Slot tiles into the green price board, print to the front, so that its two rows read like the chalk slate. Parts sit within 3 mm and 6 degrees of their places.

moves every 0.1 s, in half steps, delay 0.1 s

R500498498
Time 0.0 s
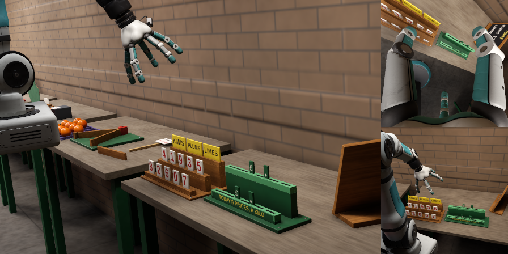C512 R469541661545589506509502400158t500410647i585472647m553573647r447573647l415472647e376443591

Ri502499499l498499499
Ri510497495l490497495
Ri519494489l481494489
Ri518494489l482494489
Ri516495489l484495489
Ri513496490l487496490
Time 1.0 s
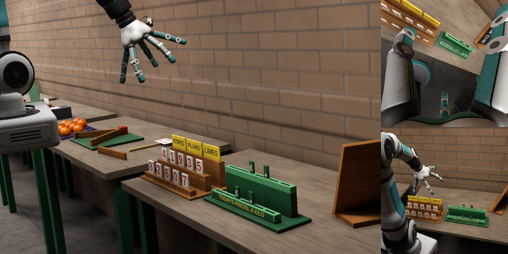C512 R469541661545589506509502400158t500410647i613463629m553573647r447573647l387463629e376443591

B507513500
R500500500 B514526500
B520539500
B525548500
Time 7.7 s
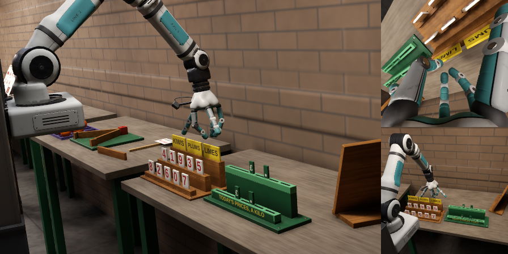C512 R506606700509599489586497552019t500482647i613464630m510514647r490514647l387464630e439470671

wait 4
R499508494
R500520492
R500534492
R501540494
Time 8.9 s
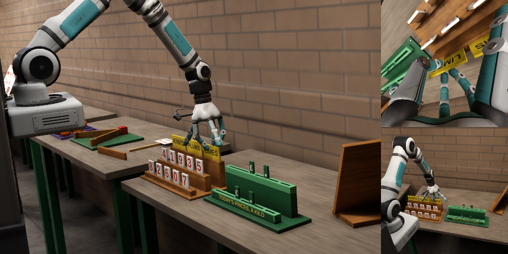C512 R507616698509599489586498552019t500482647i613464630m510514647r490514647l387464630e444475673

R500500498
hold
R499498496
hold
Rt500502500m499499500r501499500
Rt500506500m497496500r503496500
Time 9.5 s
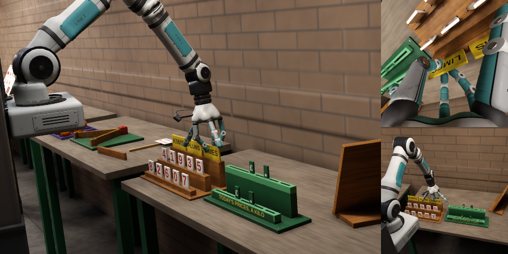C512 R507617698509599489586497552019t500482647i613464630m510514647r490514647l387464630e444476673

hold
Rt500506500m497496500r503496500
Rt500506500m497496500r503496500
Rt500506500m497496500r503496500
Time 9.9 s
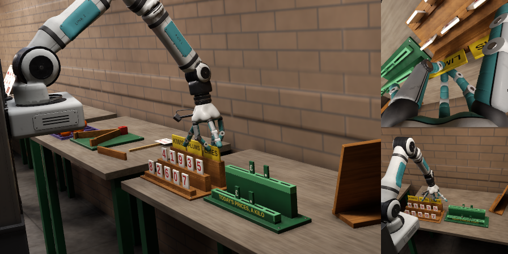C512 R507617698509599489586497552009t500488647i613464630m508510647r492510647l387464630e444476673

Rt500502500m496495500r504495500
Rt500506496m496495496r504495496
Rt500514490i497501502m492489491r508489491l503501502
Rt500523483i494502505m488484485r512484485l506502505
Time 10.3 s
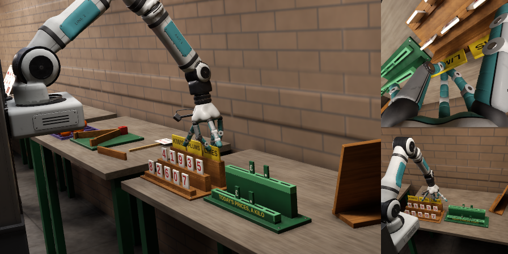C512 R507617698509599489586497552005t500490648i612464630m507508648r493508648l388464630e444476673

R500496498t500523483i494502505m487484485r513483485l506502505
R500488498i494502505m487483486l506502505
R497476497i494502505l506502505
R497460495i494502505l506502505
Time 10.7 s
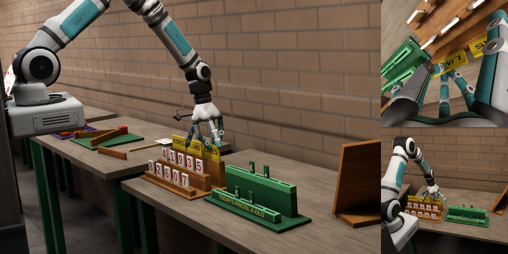C512 R507616698510599489586497552003t500492646i605466635m506508646r494508646l394466635e444476673

R499450488i494502504m488483486l506502504
R505450464i494502504l506502504
R507458437498500500500
R510470412496502499500i495502503l505502503
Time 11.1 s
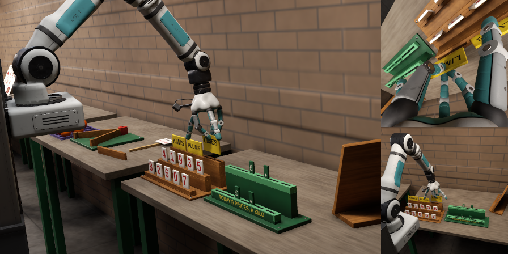C512 R507606694510599489586497552003t500492646i598468641m506508646r494508646l402468641e440470669

R509484400495500497500
R511498396495500495500
R513506397493500495500t500522485i497501502l503501502
R511522399493500497500
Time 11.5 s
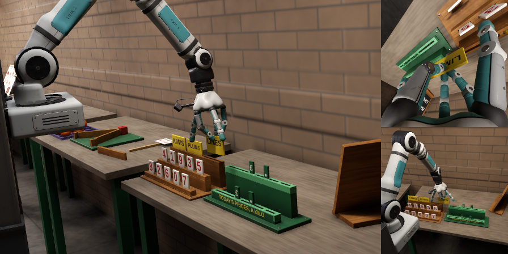C512 R510604673512598486586497551003t500492646i595470643m506508646r494508646l405470643e439465660

R510538404493500497500
R508554412
R507560427
R505562454498500498500i501499499l499499499
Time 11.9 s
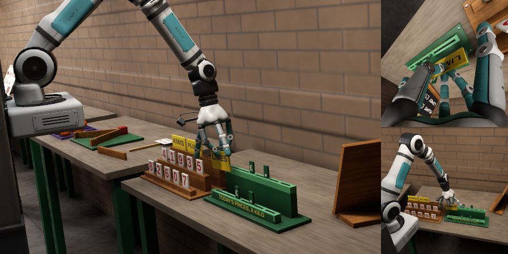C512 R512613653513598483586498552003t500492646i593470644m506508646r494508646l407470644e444468653

R502558479
R499546494
R498530498i499500500l501500500
R498514498
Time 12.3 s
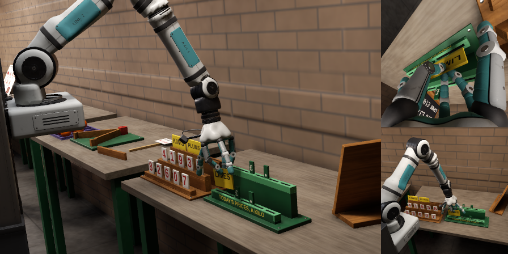C512 R513625649513597482586498552003t500492646i593469643m506508646r494508646l407470643e452476651

Ri498501501l502501501
R498500498i497501501l503501501
hold
hold
hold
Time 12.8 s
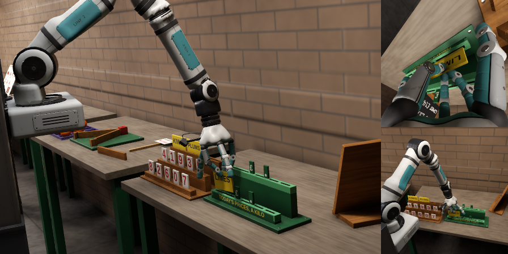C512 R513626649514597482586498552003t500492646i589471645m506508646r494508646l411471645e453477652

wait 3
R502502500500500502500
R504506501
R502510500
R498510498
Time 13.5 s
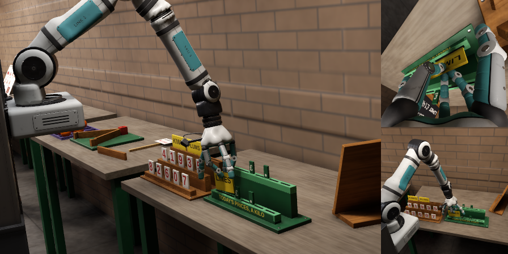C512 R514627650513597482586499552003t500492646i589471645m506508646r494508646l411471645e454478652

R497506503
R495504505500500500500
R497506503500500502500
R498510498503500503500
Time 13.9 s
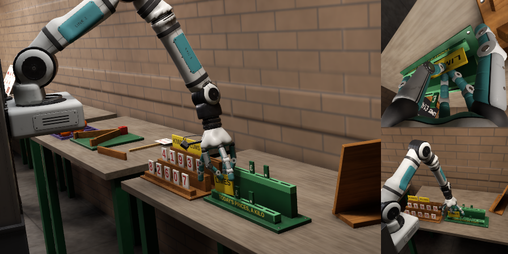C512 R513629650512597482586499552003t500492646i589471645m506508646r494508646l411471645e454480652

R502516491509500506500
R503518487514500507500
R502512489
R501506496504500501500
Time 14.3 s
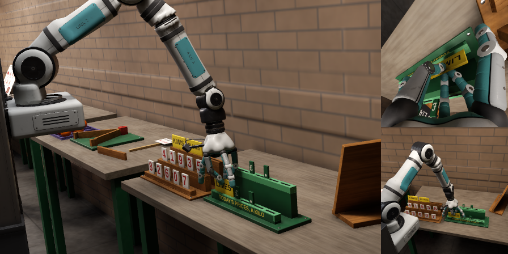C512 R514633649508599488586499552003t500492646i589471645m506508646r494508646l411471645e457482650

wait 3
Rt500517489m490487490r509487490
Rt500506497m497495497r503495497
Rt500499500m500501500r500501500
hold
Rt500499499m500500499r500500499
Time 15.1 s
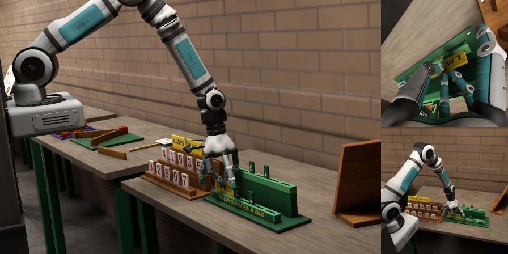C512 R514633649508599489586499552005t500491647i589471645m507509647r494509647l411471645e457483649

Rm501500499r500500499
Rt500498499m502502499r499502499
Rt500493500i508498496m503505500r496505500l492497496
Rt500491500i515495491l485495491
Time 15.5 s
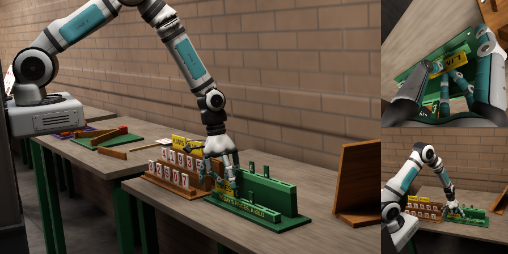C512 R514633649508599489586499552009t500489646i589471645m508510646r493510646l411471645e457483649

Rt500494501i516495491l484495490
Ri515495490l486496490
Ri510497492l490497493
R498496498t500501500i506498494l493498494
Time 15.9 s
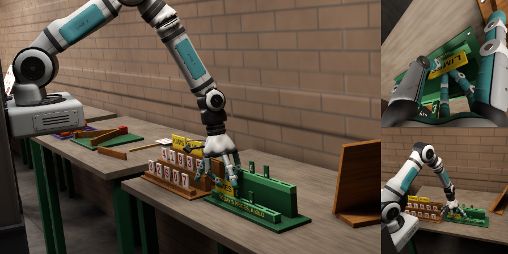C512 R514633649508599489586499552020t500481647i607465634m510514646r489514646l394466635e457483649

R498488498l495498496
R498476500i502499498
R492462510i505498496
R485452524
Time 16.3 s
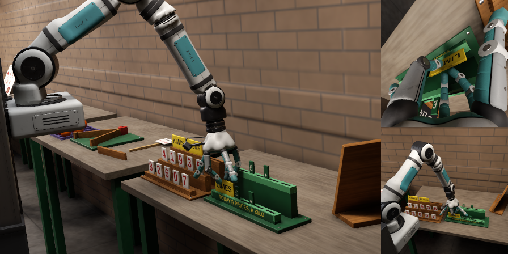C512 R514630649508599489586499552020t500482647i608465634m510514647r489515647l387463629e456481649

R473450547i504499496
R461456568
R452464584i501500499
R450470592
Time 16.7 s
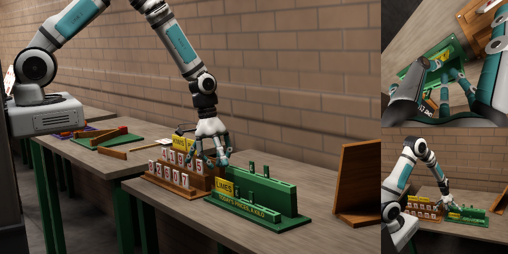C512 R507620661508599489586499552020t500482647i612464630m510514647r489515647l387463629e449474654

R449478595
R447486595502500500500
R447492595
R445496596
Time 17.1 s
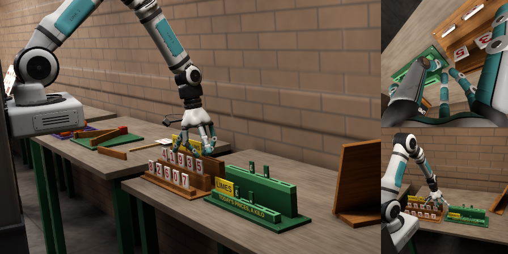C512 R496616681509599489586498552020t500482647i612464629m510514647r489515647l387463629e441469664

R447498595
R447498595502500500500
R447500595
R447502595
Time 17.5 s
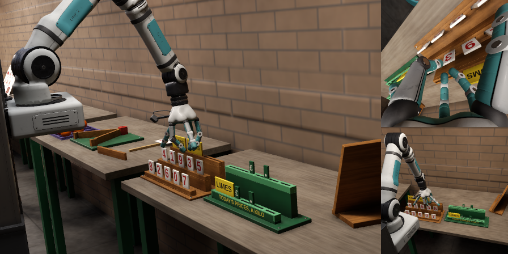C512 R485616703509599489586498551020t500482647i612464629m510514647r489515647l387463629e435469675

R447504595
R448508593502500500500
R458520574
R470534551
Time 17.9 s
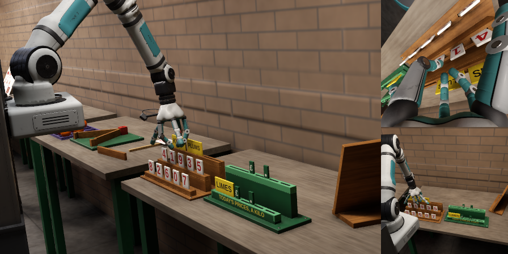C512 R474618723510599489586497551020t500482647i612464629m510514647r489515647l387463629e429471686

R485536526
R493530506
R499518496
hold
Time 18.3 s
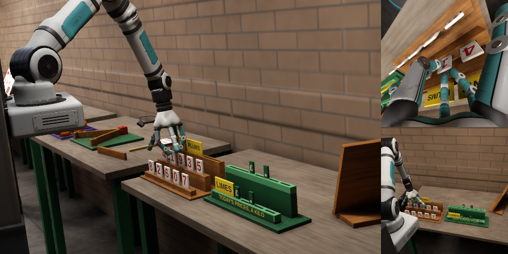C512 R471625728509599489586498551020t500482647i612464629m510514647r489515647l387463629e429477693

R500500498
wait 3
Rt500504500m498497500r502497500
Rt500505500m497496500r503496500
Rt500505500
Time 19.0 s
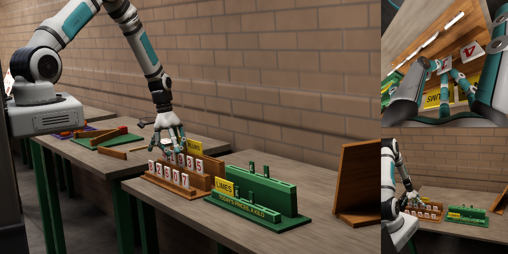C512 R472626728509599490586497551019t500483647i612464629m510514647r489514647l387463629e430478693

Rt500505500m497496500r503496500
Rt500505500m497496500r503496500
Rt500505500m497496500r503496500
Rt500502500m497495500r504495500
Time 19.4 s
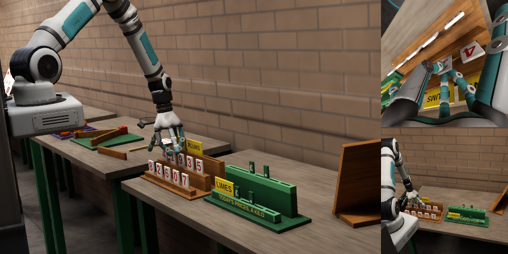C512 R472626728509599490586497551008t500489647i612464629m507510647r492510647l387463629e430478693

Rt500505497m497496497r504496497
Rt500514490i496501504m492489491r508490491l503501503
Rt500523484i494502505m488484486r512485486l506502505
R499492496t500523483m487483485r513483485l507503506
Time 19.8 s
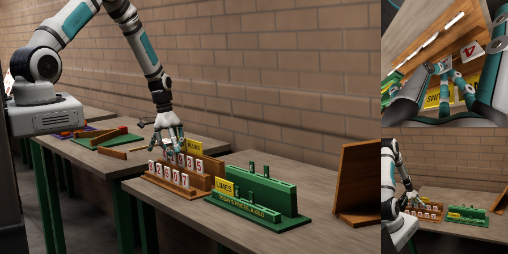C512 R472626728509599490586497551004t500490647i612464630m506508647r494508647l388463630e430478693

R499482496i494502505l506502505
R500466498i494502505l506502505
R500452498i494502504l506502505
R502436491t500521485i494502504l506502504
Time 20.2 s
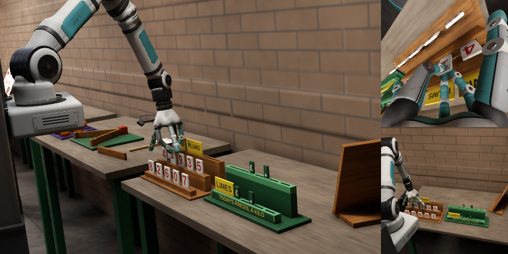C512 R472623728509599490586497551003t500492646i605466636m506508646r494508646l395466636e429475692

R508424480i494502504
R520426459i493502504
R533442434498500500500i493502504l504501503
R545460415496500499500i494502503l506502503
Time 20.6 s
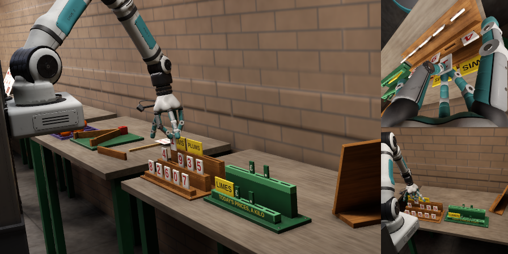C512 R474608724510599490586497552003t500492646i598468641m506508646r494508646l401468640e425466684

R550476406i495502503l505502503
R549486404497500497500i495502502l501500500
R549490404495500497500l502501501
R550492406495500497500
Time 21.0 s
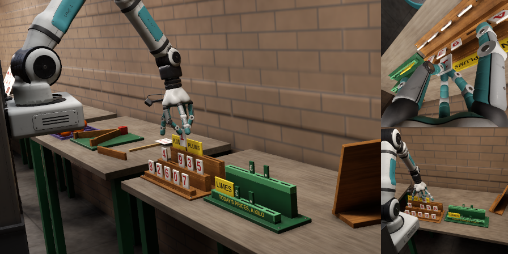C512 R484602705510599488586497552003t500492646i591471644m506508646r494508646l406470643e426462673

R549494404495500497500
R549496404495502497500
R551496403495500497500l502500501
R551498405495500497500
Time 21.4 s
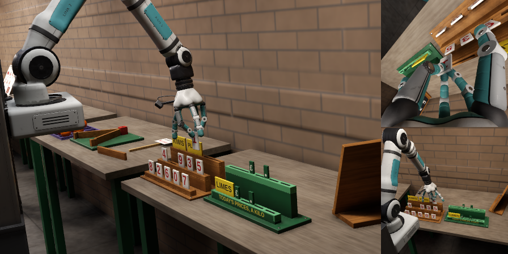C512 R495601685512598485586497551003t500492646i588471645m506508646r494508646l408470644e431461664

R551498403495500495500
R549500404495500495500
R549502404495500497500
R550506406495500497500
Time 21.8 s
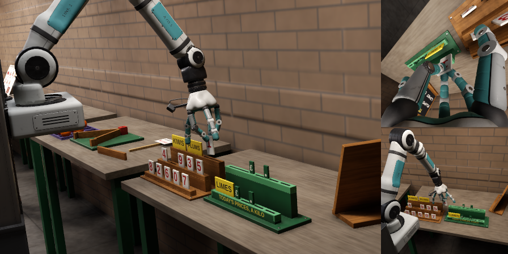C512 R506601665514597482585497552003t500492646i588471645m506508646r494508646l409470645e435462656

R550512406495500497500
R548520406495500497500
R546530408
R544544417498500498500
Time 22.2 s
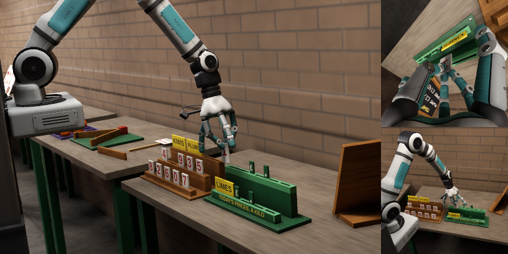C512 R517604645516597479585497552003t500492646i588471645m506508646r494508646l409470645e442466648

R540560426
R527570445498500498500
R514570470
R502558491
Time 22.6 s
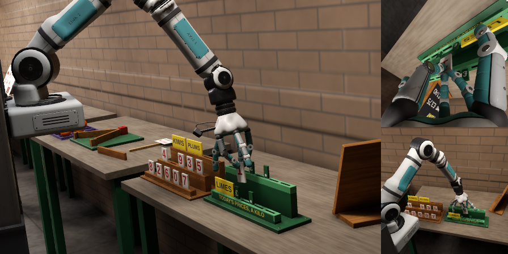C512 R525617629516596478585498552003t500492646i588471645m506508646r494508646l409470645e453476641

R498540498
R498524500
R500512500
hold
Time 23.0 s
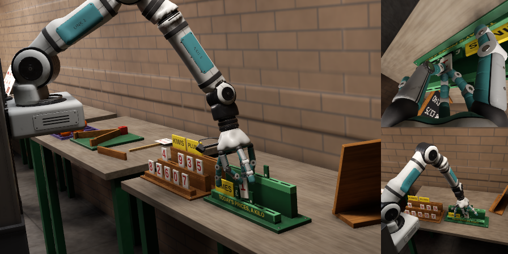C512 R526626628516596478585498552003t500492646i588471645m506508646r494508646l409470645e457482641

R498498498
hold
hold
hold
